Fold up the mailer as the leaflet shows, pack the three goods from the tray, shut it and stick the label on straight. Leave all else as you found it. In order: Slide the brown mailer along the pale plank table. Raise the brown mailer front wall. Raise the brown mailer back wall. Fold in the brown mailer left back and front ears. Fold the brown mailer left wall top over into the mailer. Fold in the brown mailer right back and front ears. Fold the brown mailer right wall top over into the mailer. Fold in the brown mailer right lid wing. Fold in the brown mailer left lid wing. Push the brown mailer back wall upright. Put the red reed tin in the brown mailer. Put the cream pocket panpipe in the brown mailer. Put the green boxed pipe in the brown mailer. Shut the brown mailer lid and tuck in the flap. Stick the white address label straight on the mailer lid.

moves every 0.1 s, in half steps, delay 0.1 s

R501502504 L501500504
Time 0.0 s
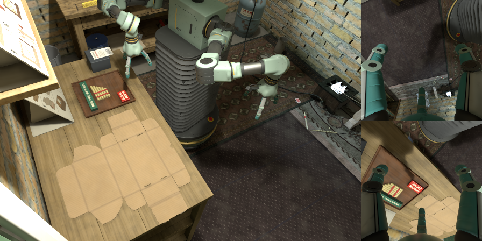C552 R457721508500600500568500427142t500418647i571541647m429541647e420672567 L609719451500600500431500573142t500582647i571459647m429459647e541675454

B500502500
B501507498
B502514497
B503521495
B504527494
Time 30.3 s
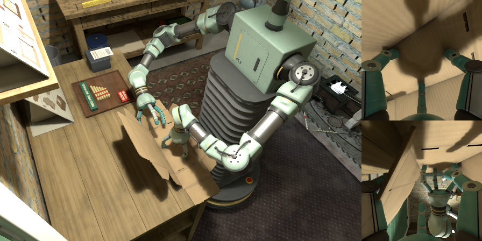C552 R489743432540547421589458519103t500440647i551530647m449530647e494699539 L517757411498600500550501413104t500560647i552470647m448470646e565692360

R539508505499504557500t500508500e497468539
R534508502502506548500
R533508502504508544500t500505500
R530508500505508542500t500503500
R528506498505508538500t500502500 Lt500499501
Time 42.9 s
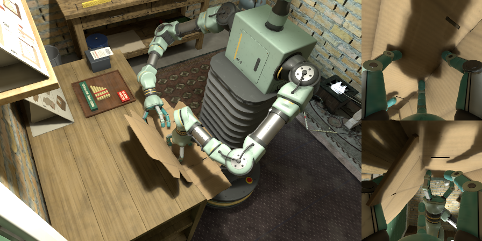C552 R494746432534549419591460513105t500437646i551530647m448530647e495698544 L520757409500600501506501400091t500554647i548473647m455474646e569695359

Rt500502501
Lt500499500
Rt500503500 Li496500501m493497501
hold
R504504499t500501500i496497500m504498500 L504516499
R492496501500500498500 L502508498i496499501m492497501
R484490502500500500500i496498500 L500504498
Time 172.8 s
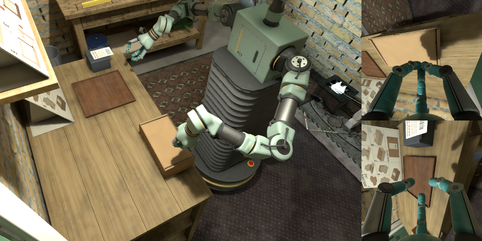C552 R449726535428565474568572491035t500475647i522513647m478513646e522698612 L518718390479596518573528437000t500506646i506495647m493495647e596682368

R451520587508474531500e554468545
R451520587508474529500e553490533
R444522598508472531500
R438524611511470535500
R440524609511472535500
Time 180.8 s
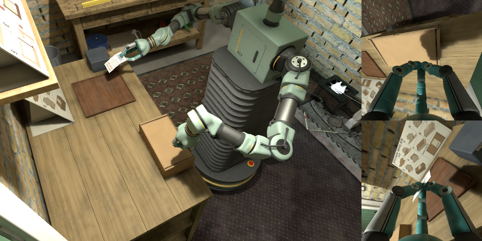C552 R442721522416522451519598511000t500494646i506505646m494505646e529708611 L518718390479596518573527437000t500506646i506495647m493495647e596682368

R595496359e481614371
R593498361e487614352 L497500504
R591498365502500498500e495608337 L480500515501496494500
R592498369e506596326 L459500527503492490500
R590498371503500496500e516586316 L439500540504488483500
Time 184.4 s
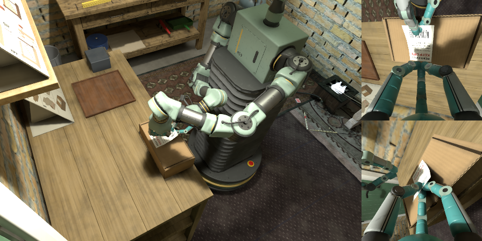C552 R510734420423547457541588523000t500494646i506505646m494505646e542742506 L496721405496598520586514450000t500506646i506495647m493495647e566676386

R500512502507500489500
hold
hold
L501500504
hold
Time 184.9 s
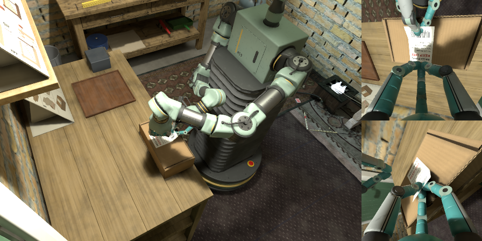C552 R510736420426553459546585526000t500494646i506505646m494505646e543741505 L496721406496598520586514450000t500506646i506495647m493495647e566676386

Lm506503497
hold
L501504504
R500502502 L502514512
L503528520
R500504502 L506542528
L508552529
L510556527
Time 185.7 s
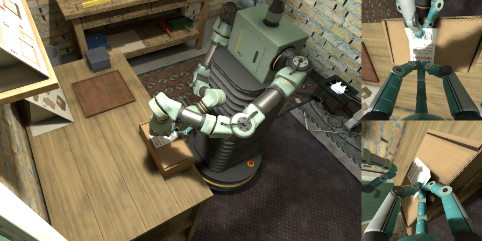C552 R510736420426553459546585526000t500494646i506505646m494505646e543741505 L496725408496598520586513450000t500506646i506495647m493495647e566679386

L511552521
L510546515
L507538509
L505530507
L502522504
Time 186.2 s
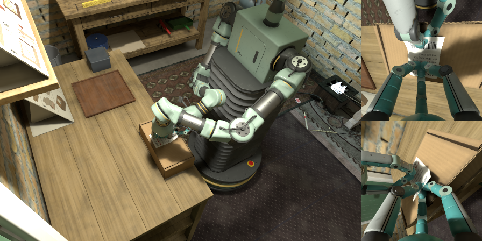C552 R510737420426553459546585526000t500494646i506505646m494505646e543741505 L498736412497598520586513450000t500506646i506495647m493495647e568686386

L502516504
L502516504
Lt500488494i485509490m515509490
Lt500480488i475515480m525515480
L502514504t500476484i470518474m530518474
hold
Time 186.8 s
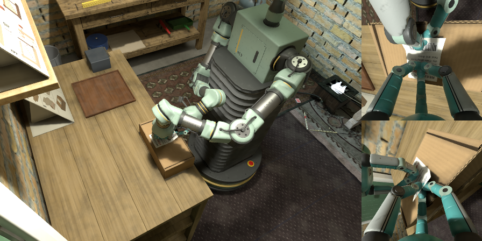C552 R510737420426553459546585526000t500494646i506505646m494505646e542741505 L498737412496598520586514450000t500504645i506495647m495495646e568687387

Lt500478485
Lm529519475
Rt500492499i496495497m504495497
Ri494493496m506493495
Rt500492498i492492494m508492493
R501500504t500491498i494497496m505497497
Rt500491498i496500498m503501499
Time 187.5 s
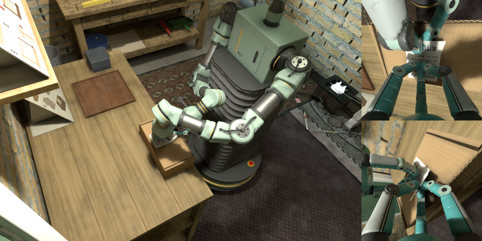C552 R510737420426553459546585526002t500485646i506500645m494500644e542741505 L498737412496598520586514450000t500504645i505495646m495495646e568687387

Rt500492500i497502499m503502500
Rt500498502i498502500m503502500
Rt500502502
Rt500503502
hold
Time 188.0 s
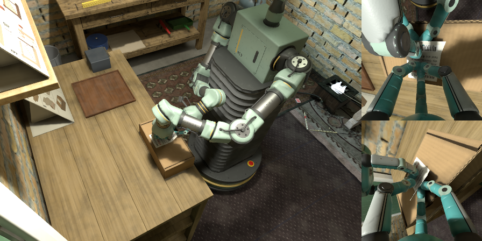C552 R510737420426553459546585526009t500477646i507502645m493502645e542741505 L498737412496598520586514450000t500504645i505495646m495495646e568687387

hold
hold
R509502507
R518502512e503498496
R529500518e502500498
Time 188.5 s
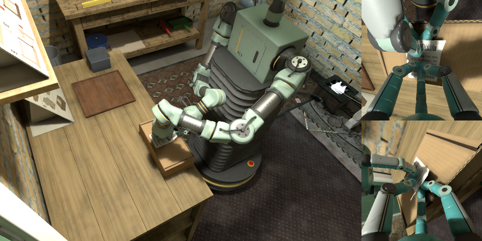C552 R511737420426553459546585526007t500479647i507502646m494502646e543741505 L498737412496598520586514450000t500504645i505495646m495495646e568687387

R535500522e500498498
R537494523e503500494
R537490523e507498489
R526490517
hold
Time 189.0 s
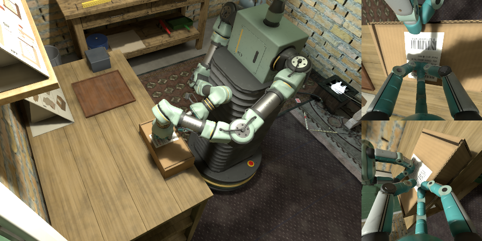C552 R518735424426553458546585526007t500479647i507502646m494502646e543742507 L498737412496598520586514450000t500504645i505495646m495495646e568687387

hold
hold
hold
R505488520496500502500e498496496 L500500502
R507472539495500507500e491500507 L494488499
R495458569495500509500 L474484489
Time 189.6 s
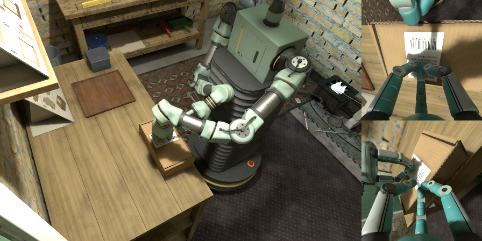C552 R519734426426552458545585525007t500479647i507502646m494502646e543742507 L498737412496598520586514450000t500504645i506495646m495495646e568687387

R478450594495500509500 L459488481
R460452610497500506500 L459502483
R448456616 L472516487
R446466610 L487520494
R452474597 L496516499
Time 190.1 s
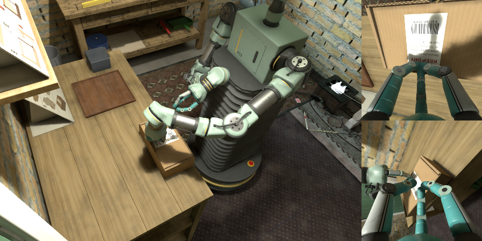C552 R513723446424548456541588523007t500479647i507502646m494502646e539745518 L491737408497598521586513450000t500504645i505495646m495495646e562685391

R468486565 Lt500480487i474517478m526517478
L502506502
R493500511 L506496503t500477485i471518475m529519475
L515484508
L541482523i471518474m529519474
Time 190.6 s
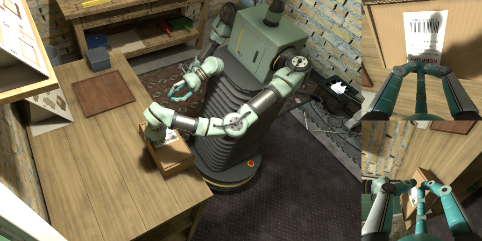C552 R507720456423547456541588524007t500479647i507502646m494502646e537747527 L491737408496598521586514450000t500504646i506496647m495495647e562685392

L570484539
L587496549
R502502502 L587506549e558514452
L563518536e543520470
L539526523
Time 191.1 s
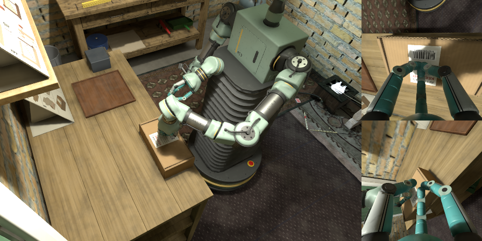C552 R507720457423547457541588523007t500479647i507502646m494502646e537747527 L505735416496598520586514450000t500504646i506496647m495495647e572686383

L518524512t500483489i477514482m523515481
L507516507t500489493i484509489m516510489
Lt500496497i493504495m507505495
Lt500499499i496502498m504503498
Lt500490494i486509490m514509490
Lt500481488i475515480m525515480
Lt500477484i470517474m529518474
L501508504t500477485
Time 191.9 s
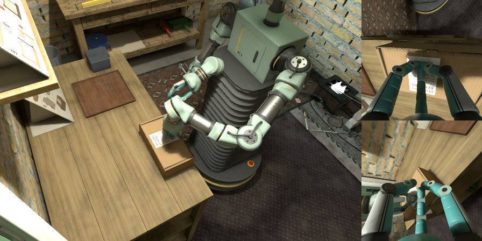C552 R507720456423547457541588523007t500479647i507502646m494502646e537747526 L508738418496598520586514450000t500505645i506496646m496495646e575690381

Li471517475
hold
Rt500498500i513509501m487509501 L501490504t500483490i476514481m523515481
Rt500490500i520513501m479513501 L502458502t500511501i502499497m497500498
Rt500482500i526516501m474516501 L505426491t500537504i528484503m471485503
Rt500476500i526515501m474515501 L514408472t500549502i541476502m458477502
Rt500474500i525515500m475515500 L530410440
